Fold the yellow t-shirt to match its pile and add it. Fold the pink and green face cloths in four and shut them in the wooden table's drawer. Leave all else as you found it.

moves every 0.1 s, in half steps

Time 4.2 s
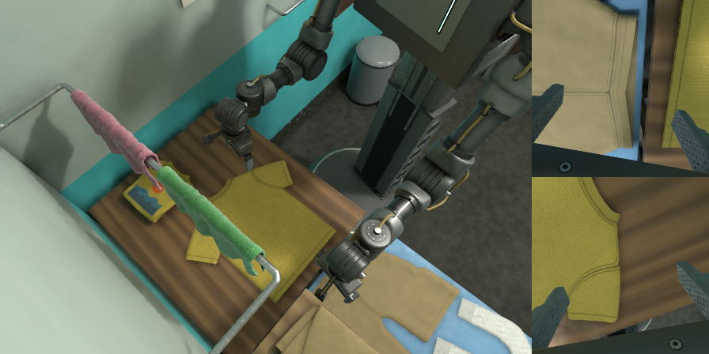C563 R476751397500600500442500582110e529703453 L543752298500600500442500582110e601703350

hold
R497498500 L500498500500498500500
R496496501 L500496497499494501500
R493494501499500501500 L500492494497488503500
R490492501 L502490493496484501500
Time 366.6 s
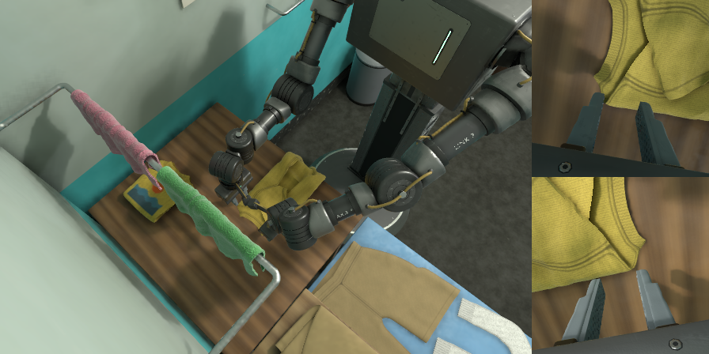C563 R477769367509600502432507427034e519713427 L502768343486596522568493573034e570684338

R500540500e500540500 L499540499e500540500
R500526500e501536499 L501526501e502534496
Re501518499 Le502518496
hold
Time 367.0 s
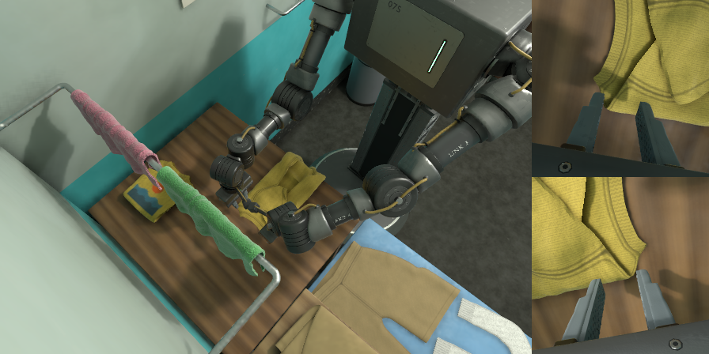C563 R477773367509600502432507427034e519720427 L502773343485596522568493573034e571691337

hold
hold
hold
R501506499 L500506497504498502500
R501512499 L499512496507498505500
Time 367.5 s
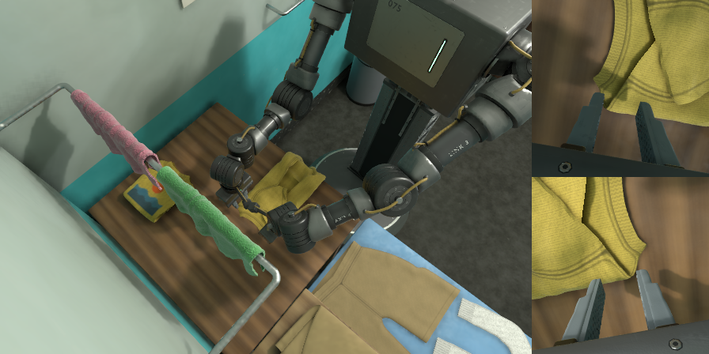C563 R477774367509600502432507427034e519720427 L502773343485596523568493573034e570691337

R500516497501500499500 L499516496505500506500
R499516496 L499516499505500506500
R499514496501500499500 L499516499507498505500
R499516499 L499516499507498505500
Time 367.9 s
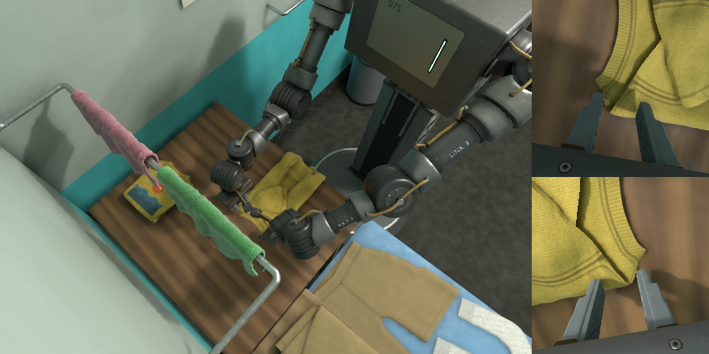C563 R477777366509600503432509427034e517718427 L502777342481594528567492573034e571692337

R500514497 L499514499507500505500
R500514497501500499500 L500514497505500506500
hold
L500504497
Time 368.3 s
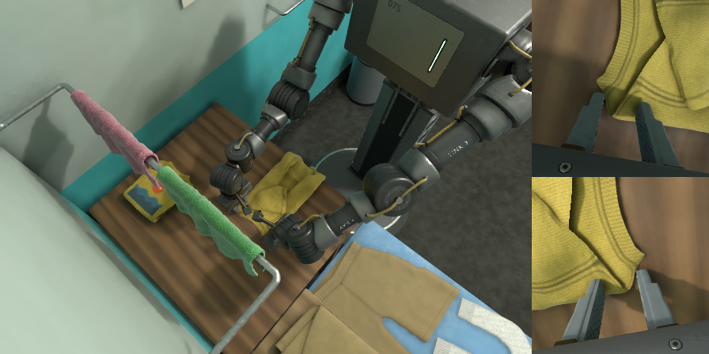C563 R476780365510599504433510427034e516717426 L502779342478592531568491573034e571692338

hold
hold
hold
hold
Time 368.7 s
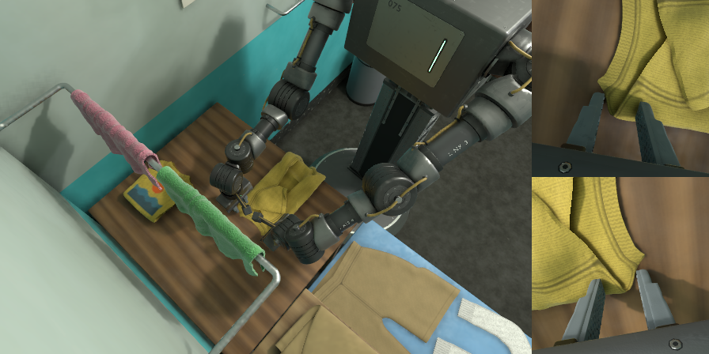C563 R476780365510599504433510427034e516717426 L502779342478592531568492573034e570691338

hold
R501502501 L500502500503500500500
R501504501 L500504503
R500506500 L498504504500500500500
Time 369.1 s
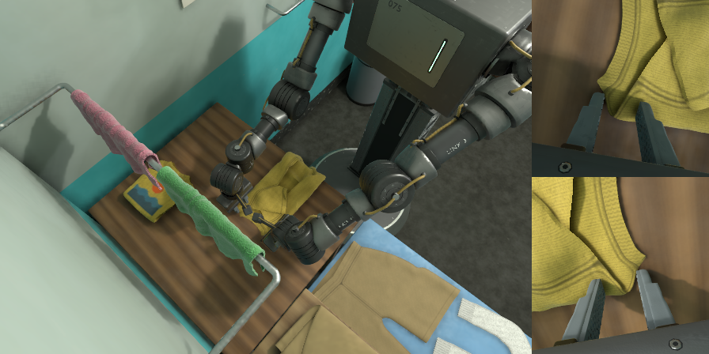C563 R477781366510599504433510427034e516717426 L502780342478592532568491573034e568690339

R500506500 L499504501
R500506500 L500504500
R501508501 L499504501
R501508501 L497504503
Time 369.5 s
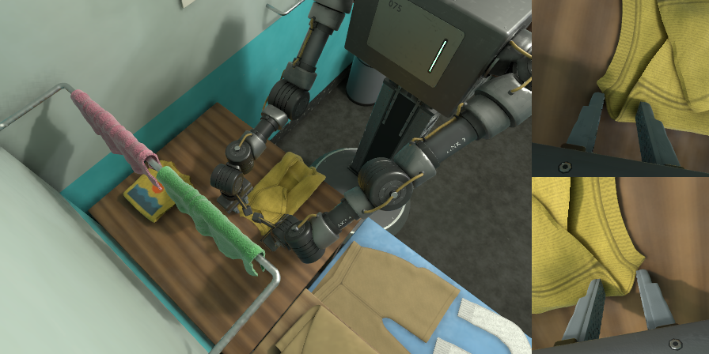C563 R477781366510599504433509427034e516717426 L502781342478592532567491573034e568689341

L497504503
L499506501
L499508499
L499510501
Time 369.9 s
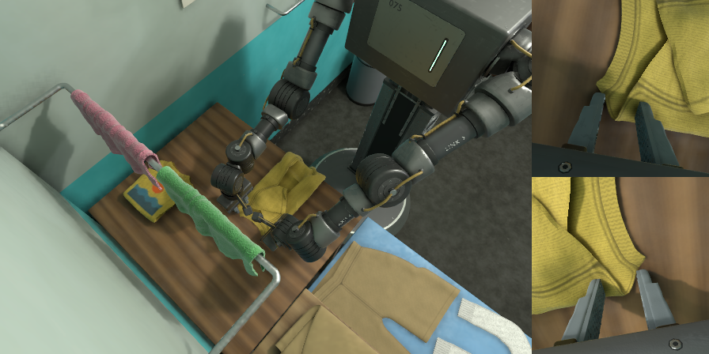C563 R477781366510599503432509427034e516717426 L501781343477592532568491573033e566688342

hold
hold
hold
R500508500500500497490 L500508500501500499491
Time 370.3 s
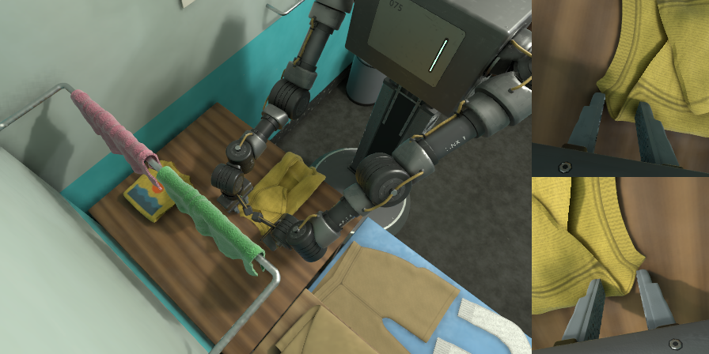C563 R477782366510599503432509427034e516717426 L501781343478592531567491573033e566688342

L500506500
hold
R500508500500500500500
L501504501500500500500
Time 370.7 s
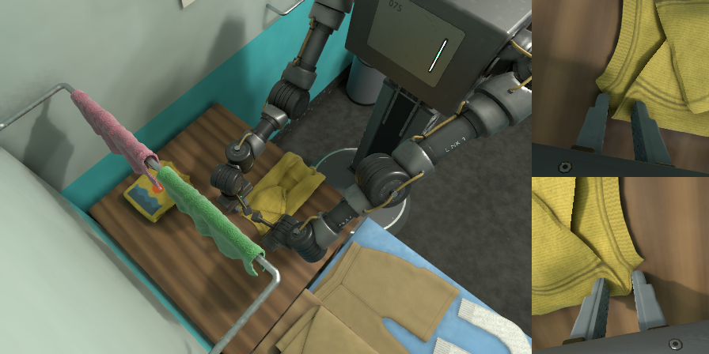C563 R477782366510599503432509427025e516717426 L501781343478592532567491573024e566687342

hold
R500508500
hold
hold
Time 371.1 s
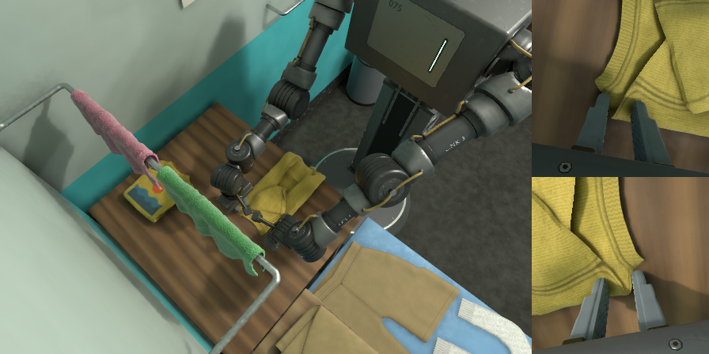C563 R477782366510599503432510427025e516717426 L501781343478592532568491573024e566687342

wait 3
R500508500500500500490 L500504500500500500490
L500506500
R500506500
hold
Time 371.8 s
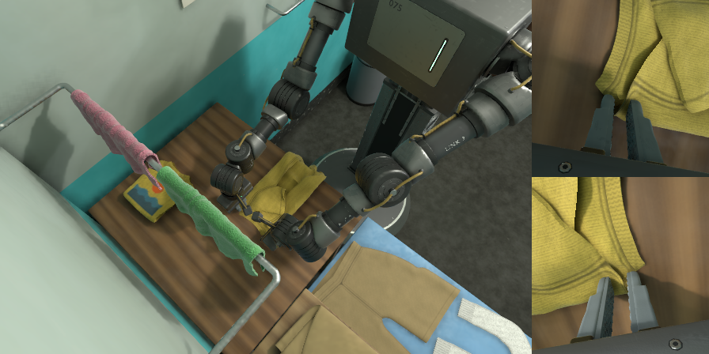C563 R477781366510599504432510427016e516717426 L501781343478592532568491573014e566688342

R500508500500500500497 L499508499
R500508500
hold
hold
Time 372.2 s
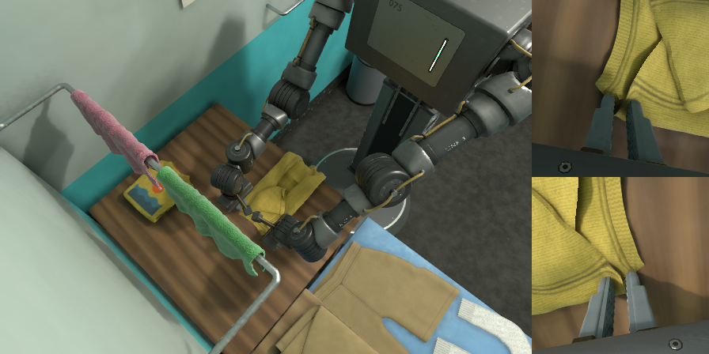C563 R477781366510599504432510427014e516717426 L501781343478592532568491573014e566688342

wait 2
R500508500500500500486 L500508500500500500493
L500508500500500500493
L500506500500500500493
hold
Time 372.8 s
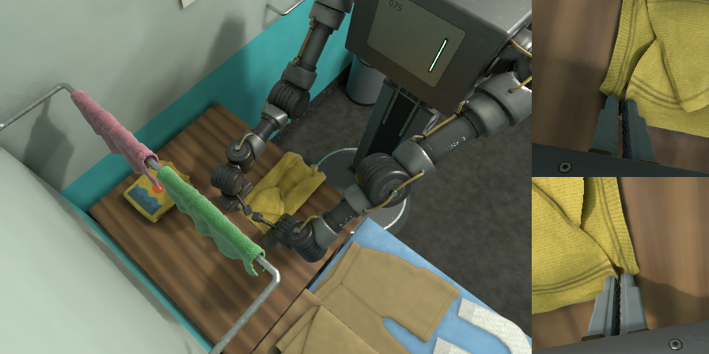C563 R477781366510599504432510427003e516717426 L501781343478592532568491573006e566688342

hold
L500508497
R500508500
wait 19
L500506497
hold
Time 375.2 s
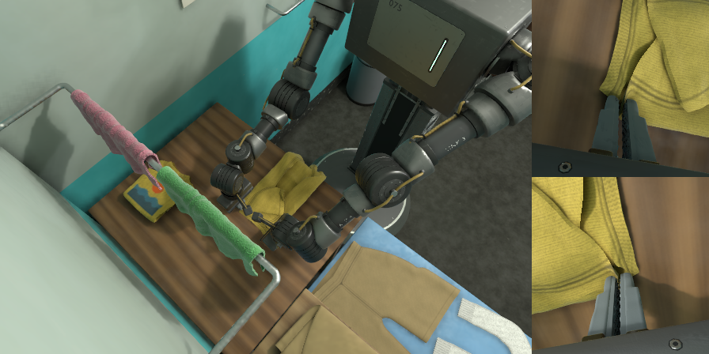C563 R477781366510599503432510427003e516717426 L501781343478592532568491573006e566688342

R500506500 L499508499
hold
R500508500
hold
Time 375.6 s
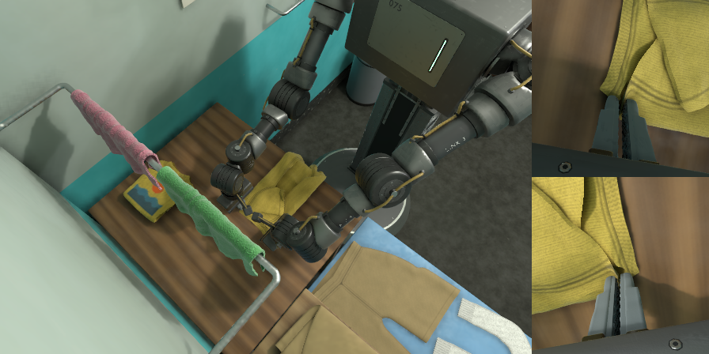C563 R477781366510599504432510427003e516717426 L501781343478592532568491573006e566688342

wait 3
L500506497
hold
L499508499
hold
hold
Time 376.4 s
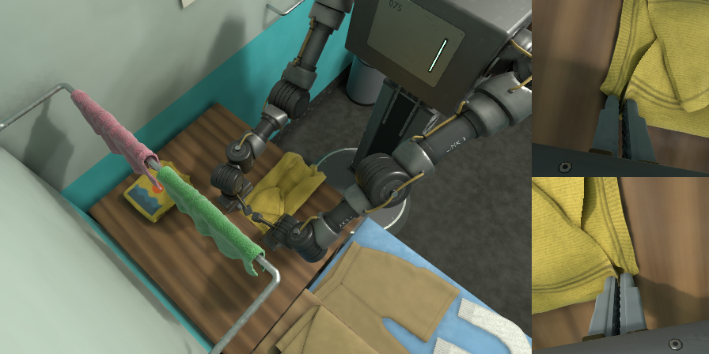C563 R477781366510599503432510427003e516717426 L501781343478592532568491573006e566688342

hold
hold
L501506499
hold
hold
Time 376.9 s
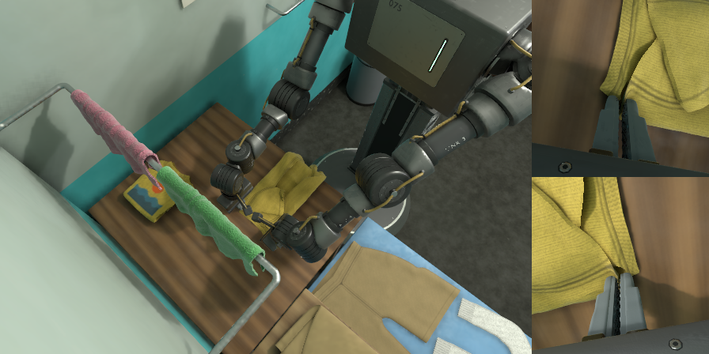C563 R477781366510599504432510427003e516717426 L501781343478592532568491573006e566688342

R500508500 L500508500
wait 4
L500506497
hold
hold
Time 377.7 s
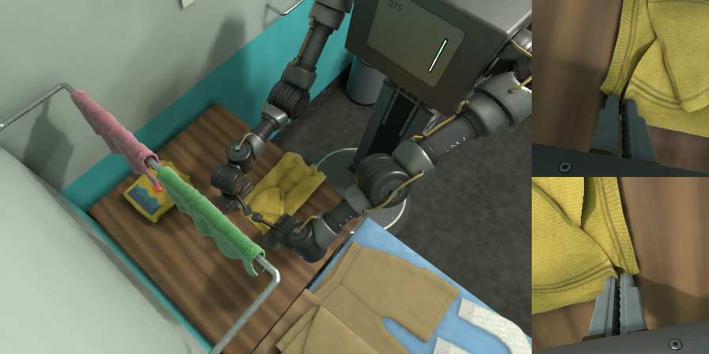C563 R477781366510599504432510427003e516717426 L501781343478592532568491573006e566688342

R500508500499500501500 L495504491496498501500
R499504499496500504500 L476490465488494508500e522516480
R497500497493500507500 L483488478488496511500e546534453
R497496497491500508500 L512500516496504504495e558532448
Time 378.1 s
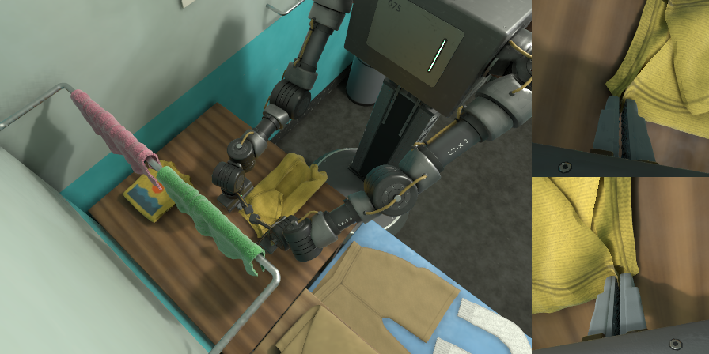C563 R476781365507600500432505427003e517719427 L498779340473593526567499575005e571691337

R499492499490500509500 L527506530496506501500
R499492499490500509500 L512496511491502505500
R499494499490500509500 L500490500490500509500
R496494496488500511500 L495492497490500509500
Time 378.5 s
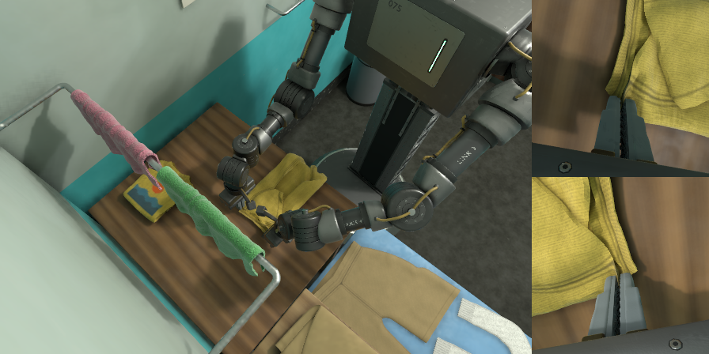C563 R476779365500600492432494427003e521723431 L501778342469593521568506573004e580696330

R495496494490500509500 L495496494490500509500
R493496493490500509500 L492496491490500509500
R491498490490500509500 L489496488491500511500
R485498486490500509500 L487496485491500508500
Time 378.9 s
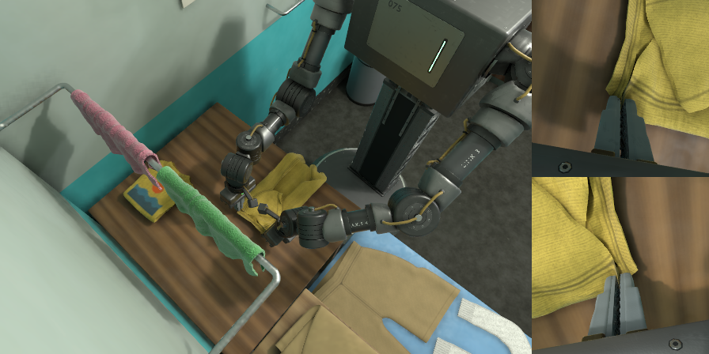C563 R474779363493599485433484427003e522725435 L499778340463592514567516573004e584698327

R482498483491500508500 L485498484491500508500
R481498479491500508500 L481498482490500509500
R480498478490500509500 L480500478490500509500
R485498484491500508500 L484498482493500507500
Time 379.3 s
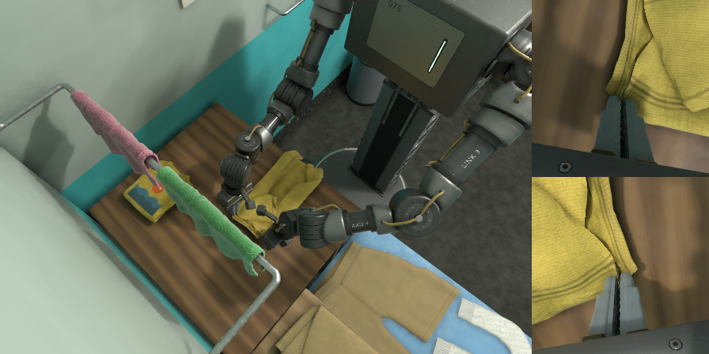C563 R470778359487597478434475429003e520725435 L495777336458590508566524571004e585699327

R493500493 L492498491496500504500
R499500499
hold
hold
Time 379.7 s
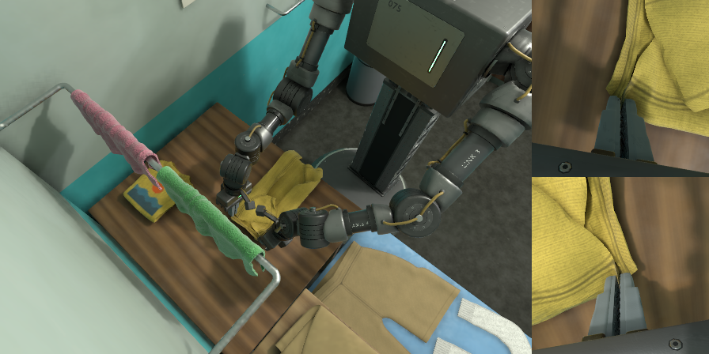C563 R470778358486596477435474429003e520725435 L495777335457590507566526571004e585699327

hold
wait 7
R509496510497500503500 L509496510497500503500
R520490522496500504500 L519492524497500505500
R525488528494500505500 L525490528495500507500
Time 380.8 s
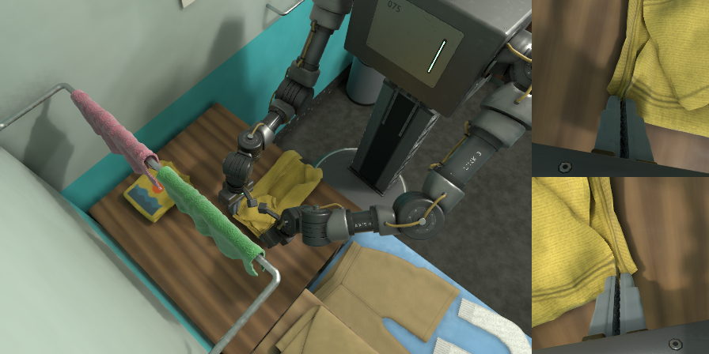C563 R472777360485596476435472429003e522727439 L496777337455589506565528571004e588701325

R525486528494500505500 L525486528495500507500
R524490527494500505500 L525488528495500507500
R521490527494500505500 L523490528495500507500
R523490528494500505500 L523490528495502507500
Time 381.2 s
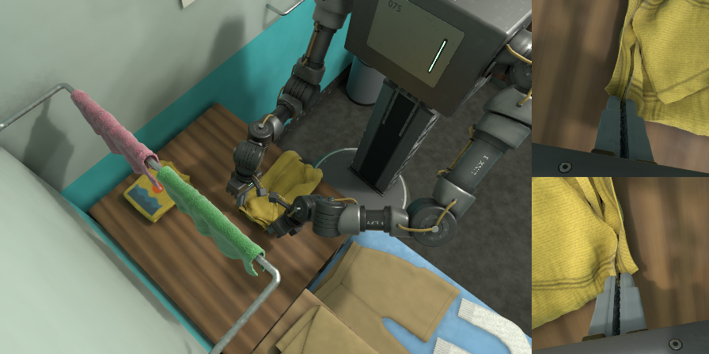C563 R477775366481594472436466431003e528733447 L502774343451587503563534569004e596705323

R523490525494500505500 L523490525495502507500
R516494515 L515494516
R505498506499500501500
hold
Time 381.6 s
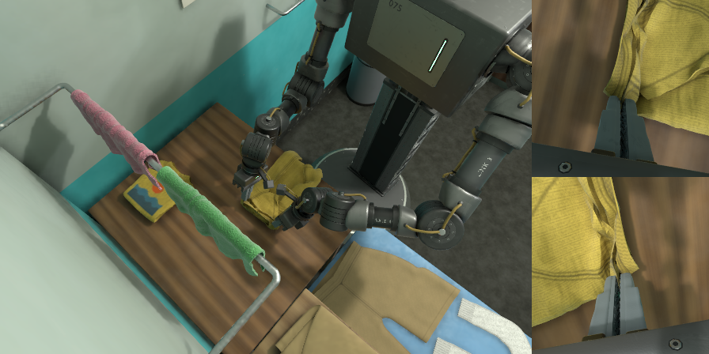C563 R480773370478593469437463432003e531735452 L505773347448585501563537568004e600707322

hold
hold
hold
L501498501
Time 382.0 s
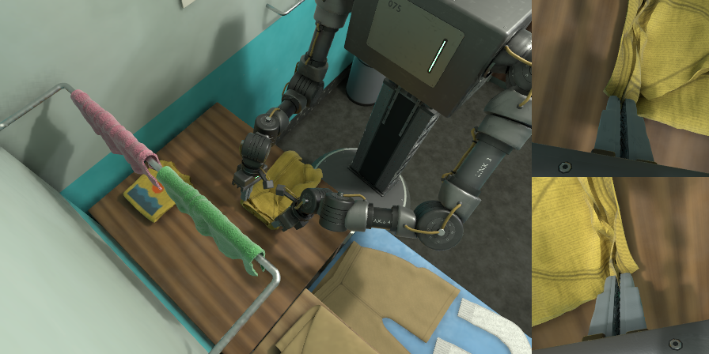C563 R480773370479593469437463432003e531735452 L505773347448585501563537568004e600706322

hold
hold
R500498500 L500498500
R500488500e501490499 L500490500e497486497
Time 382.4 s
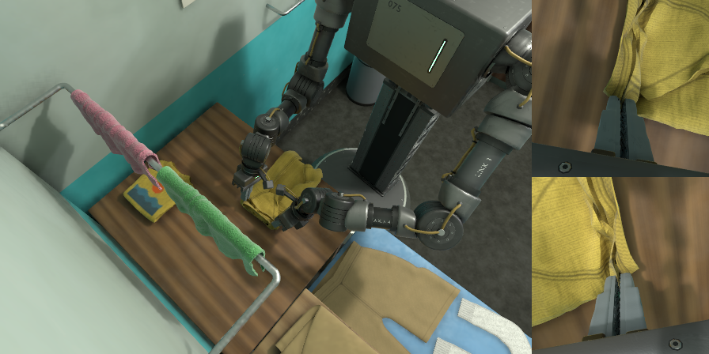C563 R480773370479593469437463432003e531735452 L505773347448585502563537568004e600706322

R500472500e501474499 L500474500e497470497
R500458500e500460500 L500458500e500458497
R500450500e500456500 L501450501e501454499
R501448501e501456499 L501448501e500454497
